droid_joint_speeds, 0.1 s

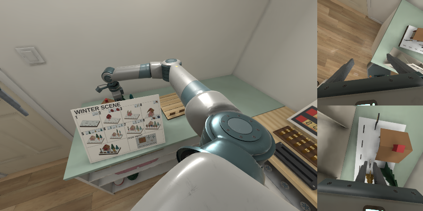R joints 83 40 -91 85 85 -84 -24, 680 -276 69, 0 0 -100, 94 -34 0, 22. L joints 105 27 -90 79 102 -99 58, 684 160 308, 0 0 -100, 9 -100 -1, 128. Torso joints 694. Base. Head -47 44. Camera 113 -61 623, 49 -53 -70, -73 -68 0

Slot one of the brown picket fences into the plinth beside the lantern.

[0.17, 0.05, 0.09, 0.09, 0.11, -0.21, 0.03, 0.83, 0.00, 0.00, 0.00, 0.00, 0.00, 0.00, 0.00, 0.00, 0.000, 0.000, 0.000, 0.00, 0.00, 0.00]
